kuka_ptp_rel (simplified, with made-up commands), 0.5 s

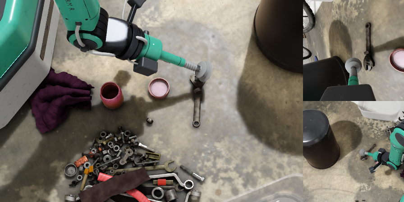R joints 10 71 33 75 -11 -50 90, 605 -56 53, 78 1 -62, -62 -1 -78, 40. Torso joints 114. Camera 570 -417 895, -8 32 -94, 99 9 -5

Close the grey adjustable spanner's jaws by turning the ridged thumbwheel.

PTP_REL {A1 -0.33, A2 5.97, A3 -1.29, A4 -5.40, A5 0.22, A6 0.72, A7 0.16}
